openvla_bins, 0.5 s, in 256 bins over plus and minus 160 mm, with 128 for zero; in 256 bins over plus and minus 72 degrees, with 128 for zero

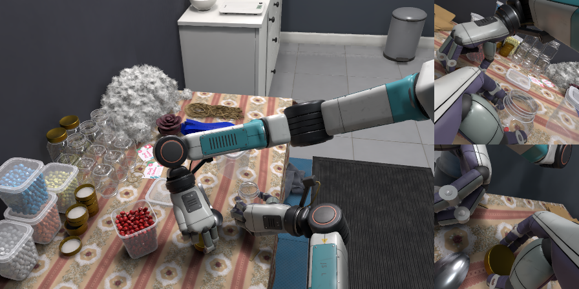R -29 216 873, 5 78 62, 47 53 -71, 43, tips 17 16 122, 24 74 123, 6 74 123, -8 29 64, -17 31 56. L 76 134 923, -23 -20 95, 96 -21 19, 43, tips 17 -15 123, 21 -73 123, 4 -74 123, -12 -73 119, -28 -68 108. Camera 730, -5 -78 -62

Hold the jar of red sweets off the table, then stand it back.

124 59 74 128 125 125 77 128 128 129 128 128 128 128 128 128 128 128 128 128 128 128 126 113 116 128 128 128 79 128 128 128 128 128 128 128 128 128 128 128 128 128 128 128
